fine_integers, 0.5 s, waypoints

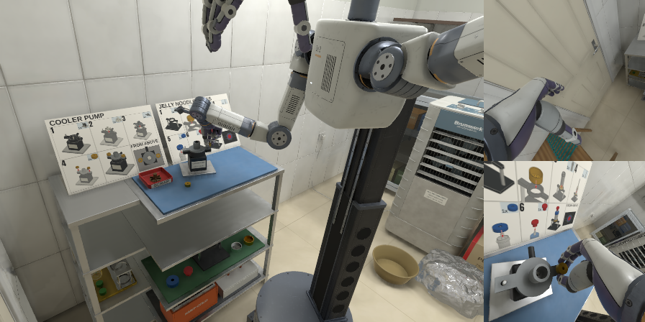R 409 -397 140, 0 0 -100, -54 -84 0, 18, tips 13 31 124, 24 64 126, 6 62 124, -10 41 59, -21 40 53. L 442 402 646, 0 0 -100, -100 0 0, 96, tips 15 12 123, 21 -106 124, 4 -106 125, -13 -107 122, -28 -104 102. Camera 549 763 676, -22 -86 -47, -97 22 6
40895,-39691,14030,-30093,8917,45,1756,1257,3064,12358,2426,6421,12555,640,6219,12443,-1007,4062,5900,-2150,3997,5296,44246,40198,64559,22216,-22209,7,9600,1503,1199,12308,2110,-10566,12423,399,-10621,12530,-1254,-10689,12155,-2815,-10437,10222

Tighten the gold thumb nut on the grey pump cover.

41045,-39928,14106,-31230,-3897,6,2646,1231,2504,12367,2371,6780,12563,623,6551,12478,-1010,3966,6124,-2139,4000,5427,44245,40015,64608,22222,-22204,3,9600,1503,1199,12308,2110,-10566,12423,399,-10621,12530,-1254,-10689,12155,-2815,-10437,10222
